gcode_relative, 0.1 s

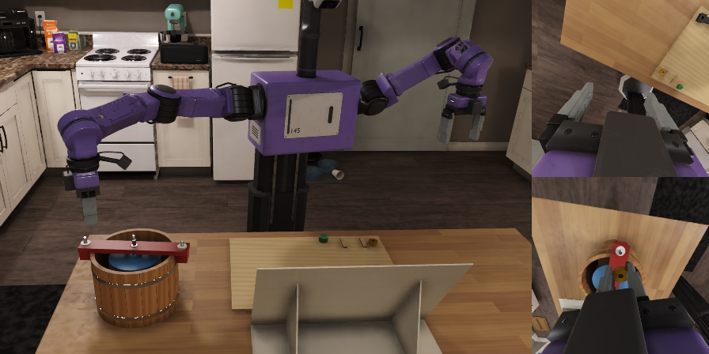R 462 -679 1114, 1 -1 -100, -100 -5 -1, 25. L 480 326 1219, 0 0 -100, 0 -100 0, 94. Base. Camera 1562 -665 1695, -85 32 -41, 34 94 3

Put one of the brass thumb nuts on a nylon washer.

T1 G91 G1 X-0.5 Y-0.8 Z-0.6 A0.0 B0.0 C0.0 S19.9
